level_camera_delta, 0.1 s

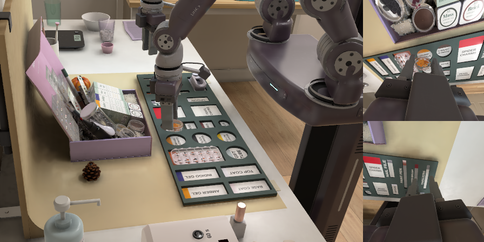R -52 545 1306, 1 100 1, -53 0 85, 30. L 23 601 978, 10 99 -4, 19 2 98, 44. Base. Camera 674, 5 52 85, 100 -9 0

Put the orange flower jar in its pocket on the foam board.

R500500500 L507521503501500498498 B500500500
